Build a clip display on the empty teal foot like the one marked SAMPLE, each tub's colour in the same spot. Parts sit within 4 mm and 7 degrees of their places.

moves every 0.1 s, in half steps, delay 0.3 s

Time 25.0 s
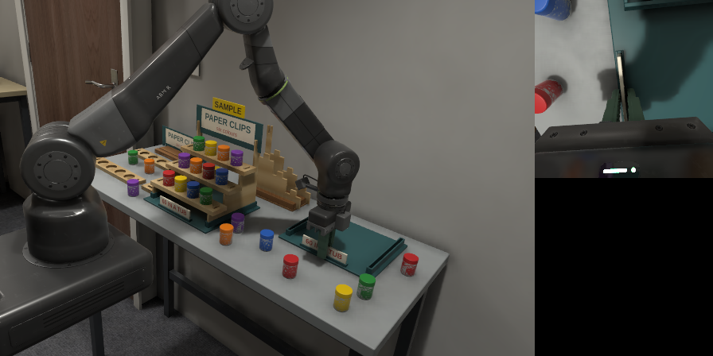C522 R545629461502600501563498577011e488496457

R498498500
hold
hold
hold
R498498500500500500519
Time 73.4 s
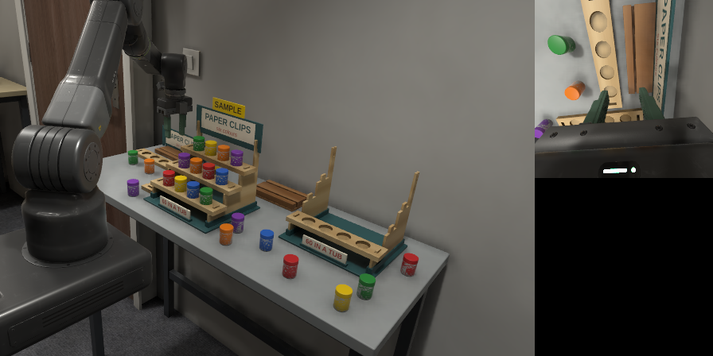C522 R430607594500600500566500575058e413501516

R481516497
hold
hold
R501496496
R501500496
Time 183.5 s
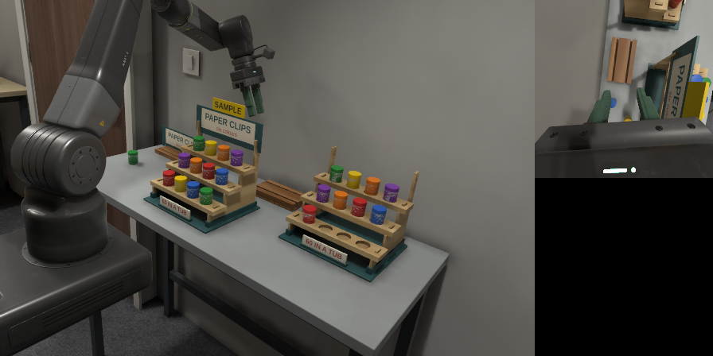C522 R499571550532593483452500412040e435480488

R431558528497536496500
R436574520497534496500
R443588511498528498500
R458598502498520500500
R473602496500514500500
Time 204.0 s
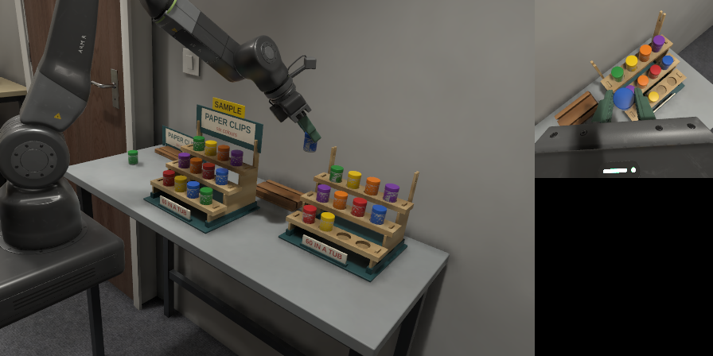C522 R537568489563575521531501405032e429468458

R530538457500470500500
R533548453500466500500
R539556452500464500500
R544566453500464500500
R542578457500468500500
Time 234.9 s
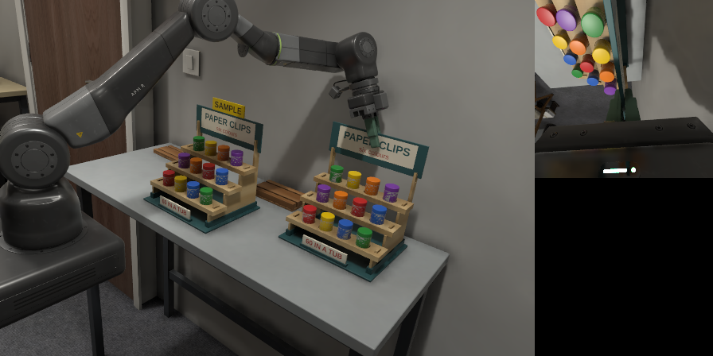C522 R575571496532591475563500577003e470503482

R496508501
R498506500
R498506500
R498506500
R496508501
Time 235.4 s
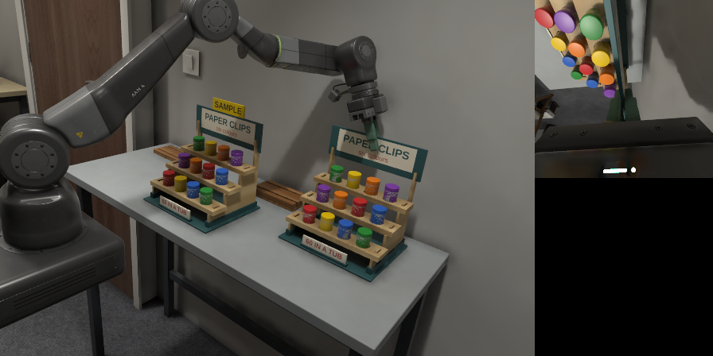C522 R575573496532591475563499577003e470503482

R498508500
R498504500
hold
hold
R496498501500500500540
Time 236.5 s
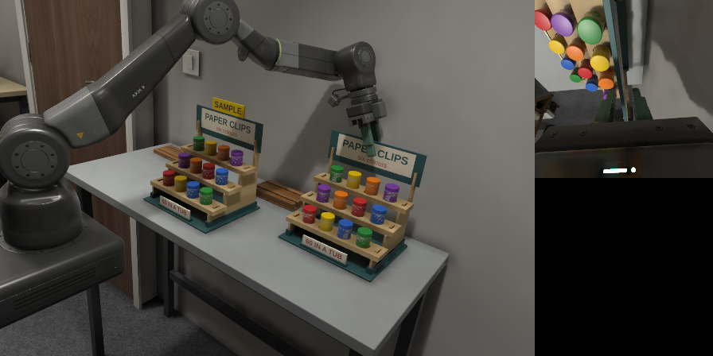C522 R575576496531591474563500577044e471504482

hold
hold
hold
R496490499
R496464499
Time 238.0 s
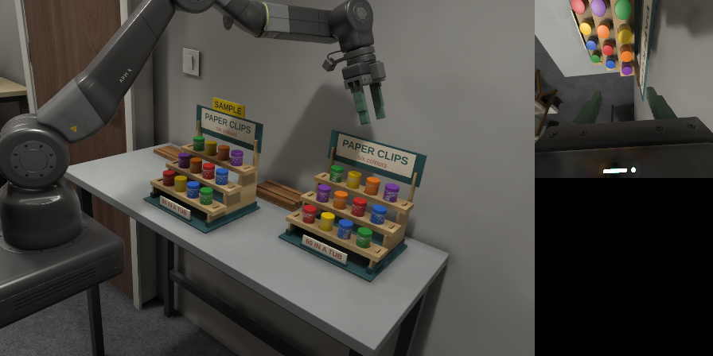C522 R566553485532591475563499578070e461490474

hold
hold
hold
hold
hold
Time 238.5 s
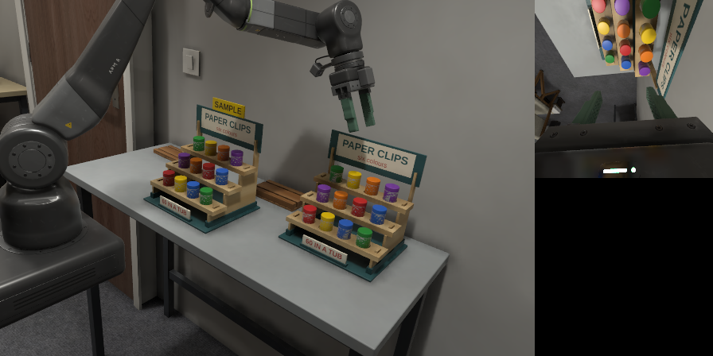C522 R559555477532591474563499578070e453482468

hold
hold
hold
hold
hold
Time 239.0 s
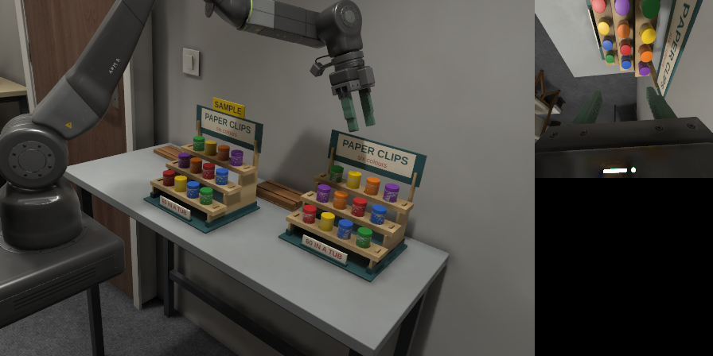C522 R559555477532591474563500577070e453482468

hold
hold
hold
hold
hold
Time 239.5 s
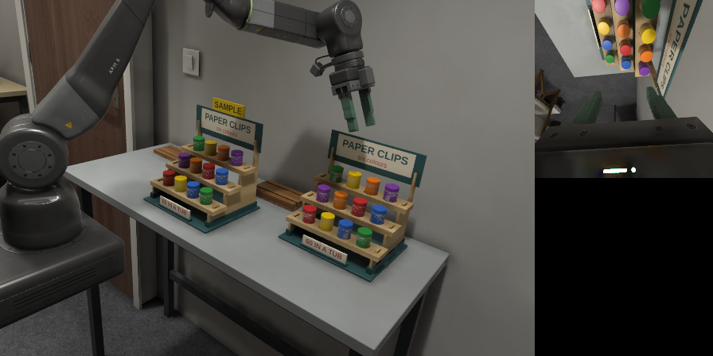C522 R559555477532591474563500577070e453482468

done
